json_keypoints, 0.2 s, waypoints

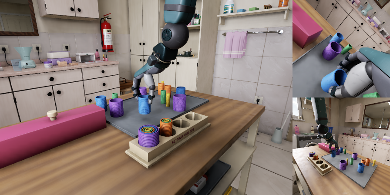R 583 41 84, 0 0 -100, 100 5 0, 38, tips 15 20 124, 24 73 125, 6 73 125. Camera 138 417 274, 72 -62 -30, -66 -75 -2
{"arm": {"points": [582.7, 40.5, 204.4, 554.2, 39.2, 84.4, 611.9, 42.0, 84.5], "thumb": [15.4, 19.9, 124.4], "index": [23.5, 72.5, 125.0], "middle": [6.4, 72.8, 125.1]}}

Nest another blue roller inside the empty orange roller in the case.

{"arm": {"points": [569.2, 40.0, 244.4, 547.0, 38.6, 124.5, 590.8, 40.7, 124.4], "thumb": [16.1, 28.0, 123.4], "index": [23.4, 69.0, 124.5], "middle": [6.2, 68.6, 124.1]}}
